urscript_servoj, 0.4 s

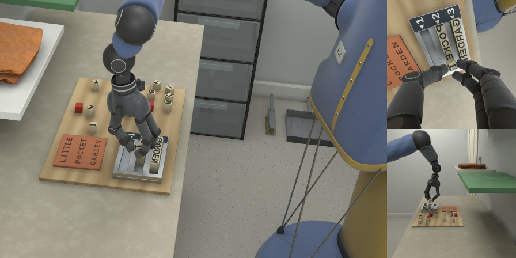R joints 113 11 -112 91 -71 33 28, 738 86 95, -18 5 -98, -78 60 17, 12, tips 0 -18 175, 15 19 178, -15 13 176. Torso joints 544. Base. Camera 955 1358 1148, -22 -76 -61, -97 21 9
servoj([1.9713, 0.1871, -1.9568, 1.5945, -1.2316, 0.5673, 0.4870])
rq_move(235)
set_thumb([0.000, -0.018, 0.175])
set_index([0.015, 0.019, 0.178])
set_middle([-0.015, 0.013, 0.176])
set_torso([0.544])
set_base([0.000, 0.000, 0.0000])

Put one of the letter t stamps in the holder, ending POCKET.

servoj([1.9631, 0.1813, -1.9503, 1.5816, -1.2339, 0.5645, 0.5915])
rq_move(255)
set_thumb([0.000, -0.013, 0.174])
set_index([0.015, 0.012, 0.176])
set_middle([-0.015, 0.014, 0.176])
set_base([0.000, 0.000, 0.0001])
